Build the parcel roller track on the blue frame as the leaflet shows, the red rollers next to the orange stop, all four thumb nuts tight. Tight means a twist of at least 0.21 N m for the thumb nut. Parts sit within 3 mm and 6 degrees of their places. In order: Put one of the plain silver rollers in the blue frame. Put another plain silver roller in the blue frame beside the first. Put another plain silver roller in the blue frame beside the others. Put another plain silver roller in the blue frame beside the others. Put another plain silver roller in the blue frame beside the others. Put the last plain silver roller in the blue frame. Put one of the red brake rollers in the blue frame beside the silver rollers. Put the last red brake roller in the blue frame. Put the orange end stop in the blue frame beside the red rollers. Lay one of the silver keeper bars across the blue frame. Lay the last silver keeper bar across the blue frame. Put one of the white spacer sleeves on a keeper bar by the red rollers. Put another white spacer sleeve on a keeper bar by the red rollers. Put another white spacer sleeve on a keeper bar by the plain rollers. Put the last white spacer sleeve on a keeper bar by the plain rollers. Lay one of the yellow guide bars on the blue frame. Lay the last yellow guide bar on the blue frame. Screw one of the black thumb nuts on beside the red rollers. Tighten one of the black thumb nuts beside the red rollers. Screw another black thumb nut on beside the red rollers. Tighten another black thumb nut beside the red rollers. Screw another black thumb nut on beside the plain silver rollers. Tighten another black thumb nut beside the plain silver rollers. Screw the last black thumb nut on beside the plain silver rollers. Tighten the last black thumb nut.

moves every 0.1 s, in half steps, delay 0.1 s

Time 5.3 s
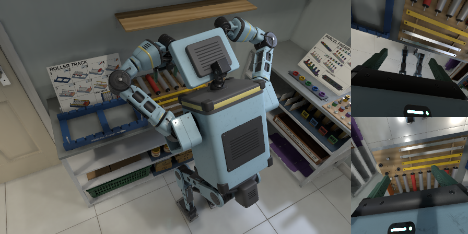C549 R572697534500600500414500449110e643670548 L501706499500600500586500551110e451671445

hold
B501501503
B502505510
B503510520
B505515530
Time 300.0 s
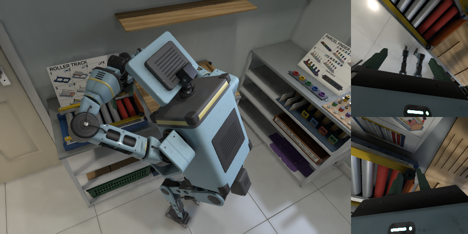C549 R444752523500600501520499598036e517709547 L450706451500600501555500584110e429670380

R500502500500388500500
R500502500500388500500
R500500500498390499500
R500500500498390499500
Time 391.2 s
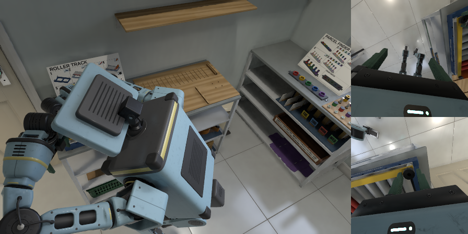C549 R376752427500600500425500434035e426710485 L401706368500600501518500598110e408670294

R500500500500388500500
R500500500500388500500
R500500500500388500500
R500500500500388500500
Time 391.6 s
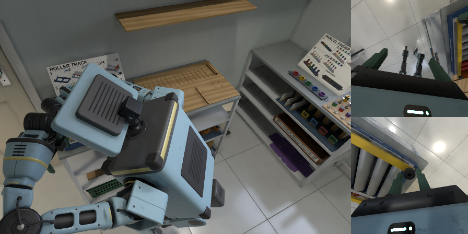C549 R376752427500600500498500400035e426709485 L401706368500600501518500598110e408670294

R500500500500388500500
R499500502500394500500
R499500502500434500500
R500500500500476500500
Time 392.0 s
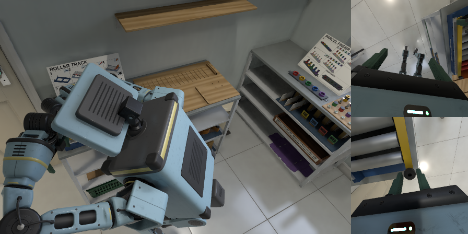C549 R376752427500600500561500420035e426709485 L401706368500600501518500598110e408670294

hold
hold
R500500500500548500490e500496500
R500500500500594500500
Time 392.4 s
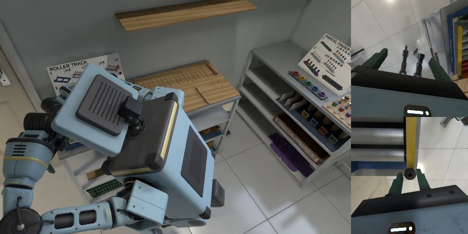C549 R376752427500600500554500416035e426709485 L401706368500600501518500598110e408670294

R500500500500612500500
R499500502500612500500
R499500502500612500500
R499500502500612500500
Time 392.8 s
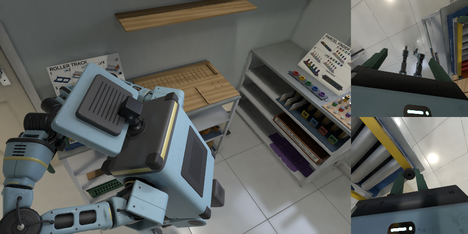C549 R376752427500600499485499401029e426709485 L401706368500600501518500598110e408670294

R499500502500614500500
R499500502500614500500e498494499
R499500502500612500500
R497500501500612500500
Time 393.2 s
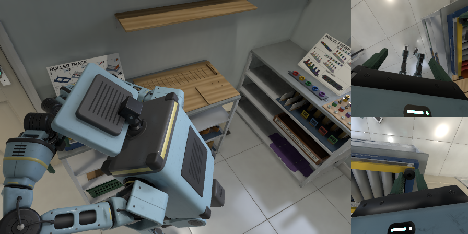C549 R376752427500600499417499445029e426709485 L401706368500600501518500598110e408670294

R497500501500612500500
R497500501500614500500
R497500501500614500500
R497500501500612500500
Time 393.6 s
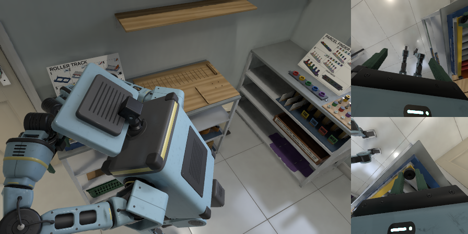C549 R376752427499600499406500534029e426710485 L401706368500600501518499598110e408670294

R497500501500612500500
R497500501500612500500
R497500501500614500500
R497500501500614500500
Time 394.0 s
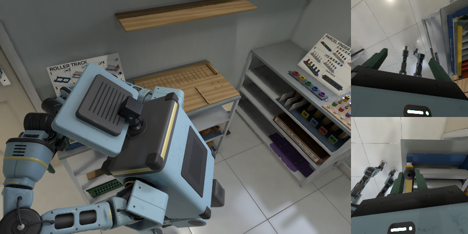C549 R376752427499600500462500593029e426711485 L401706368500600501518500598110e408670294

R496500503500612500500
R496500503500612500500
R496500503500614500500e500500500
R496500503500614500500
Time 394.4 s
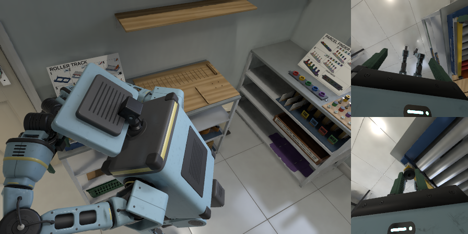C549 R376752427500600500533500594029e426712484 L401706368500600501518499598110e408670294

R496500503502612501500
R496500503502612501500
R496500503500612500500
R496500503500612500500
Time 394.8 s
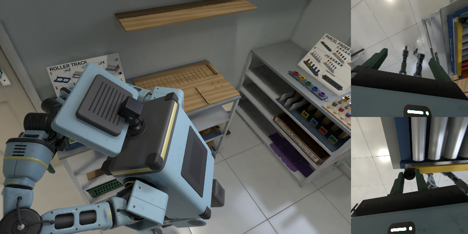C549 R376752427500600500592500539029e426713484 L401706368500600501518499598110e408670294

R498500504500612500500
R498500504503604499500
R498500504503568499500e500496500
R498500504500526500500
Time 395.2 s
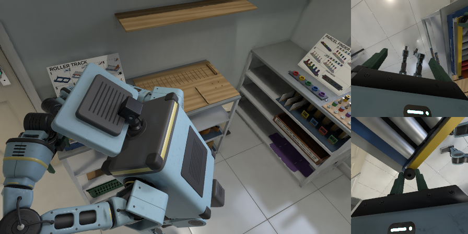C549 R376752427500600500592500461029e426714484 L401706368500600501518499598110e408670294

hold
hold
R500500500500500500500
hold
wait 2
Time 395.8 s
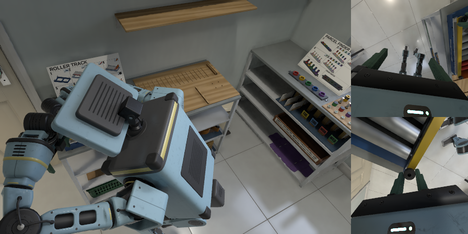C549 R376752427500600499591500459029e426713484 L401706368500600501518500598110e408670294

R499500502500454500510
R498500504500406500507
R499500502500388500500
R500500500500388500500
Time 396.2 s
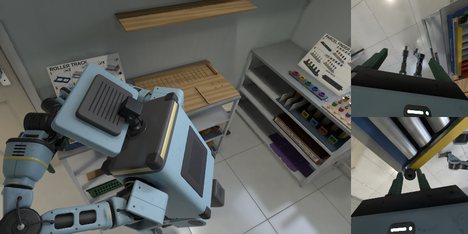C549 R376752427500600500598500522036e426713484 L401706368500600501518500598110e408670294

R500500500500386500500
R500500500500386500500
R500500500500388500500
R500500500500388500500
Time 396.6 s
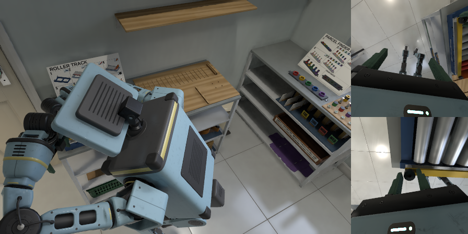C549 R376752427500600500549500587036e426712484 L401706368500600501518500598110e408670294

R500500500499386502500
R500500500499388502500
R500500500500388500500
R500500500500388500500
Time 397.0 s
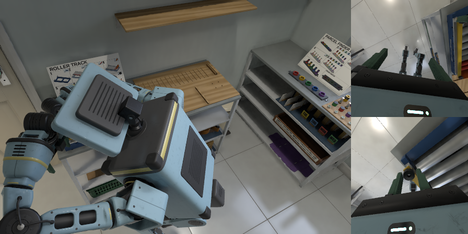C549 R376752427500600500479500598036e426711485 L401706368500600501518500598110e408670294

R500500500500388500500
R500500500500388500500
R500500500500388500500
R500500500500388500500
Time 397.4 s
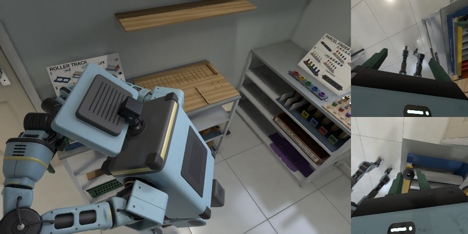C549 R376752427499600500409500541036e426711485 L401706368500600501518500598110e408670294

R500500500500388500500
R500500500500386500500
R500500500500388500500
R500500500500388500500
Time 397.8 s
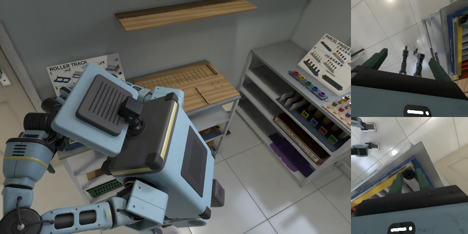C549 R376752427499600500405499470036e426710485 L401706368500600501518500598110e408670294

R500500500500388500500
R500500500500386500500
R500500500500388500500
R500500500500388500500
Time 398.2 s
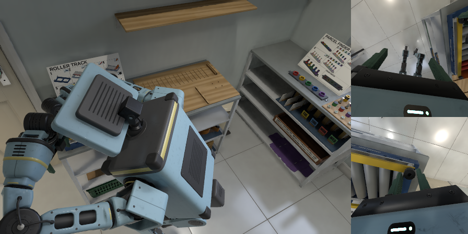C549 R376752427499600499468499405036e426710485 L401706368500600501518500598110e408670294

R500500500500388500500
R500500500500388500500
R500500500500388500500
R500500500500396500500
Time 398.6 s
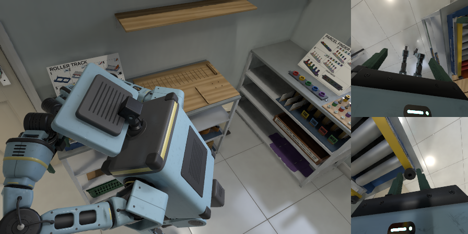C549 R376752427500600499539499408036e426709485 L401706368500600501518500598110e408670294

R500500500500434500500
hold
hold
hold
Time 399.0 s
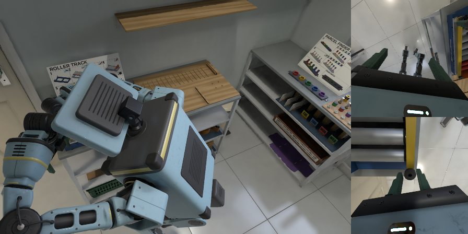C549 R376752427500600499564499423036e426709485 L401706368500600501518500598110e408670294

R500500500500546500489e498490499
R500500500500592500500
R500500500500612500500
R496500503500612500500
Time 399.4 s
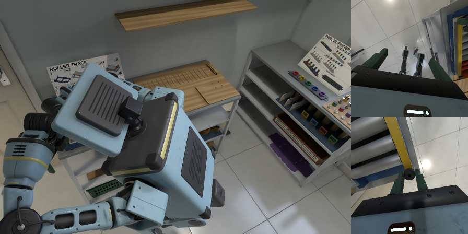C549 R376752427500600499516499401029e426709485 L401706368500600501518499598110e408670294

R496500503501612498500
R496500503500612500500
R496500503502612501500
R496500503502614501500
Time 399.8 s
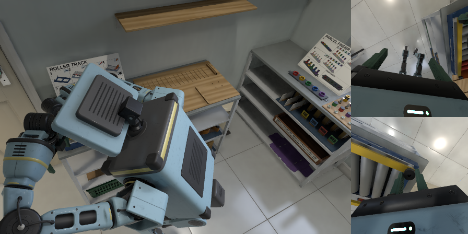C549 R376752427500600499438499421029e426709485 L401706368500600501518499598110e408670294

R496500503502614501500
R496500503502612501500
R496500503502612501500
R496500503500612500500
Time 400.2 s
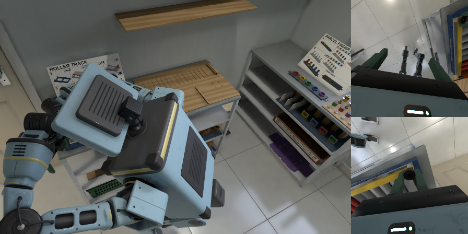C549 R376752427500600499400500503029e426710485 L401706368500600501518500598110e408670294

R496500503500612500500
R496500503502614501500
R496500503502614501500
R496500503500614500500
